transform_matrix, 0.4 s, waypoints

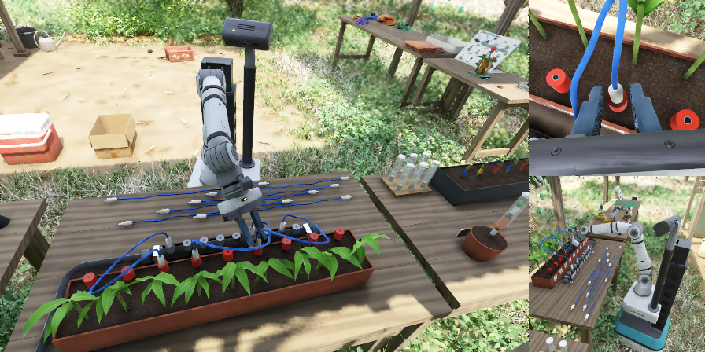R 674 216 150, 57 45 -69, 63 -78 1, 28. Base. Camera 1111 208 726, -77 3 -64, -2 100 6
matrix: 0.536 0.627 0.566 0.674 0.440 -0.779 0.446 0.216 0.720 0.010 -0.694 0.150; gripper: 0.028
base: 0.000 0.000 0.000

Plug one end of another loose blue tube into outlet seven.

matrix: 0.469 0.786 0.402 0.596 0.773 -0.585 0.243 0.173 0.427 0.197 -0.883 0.214
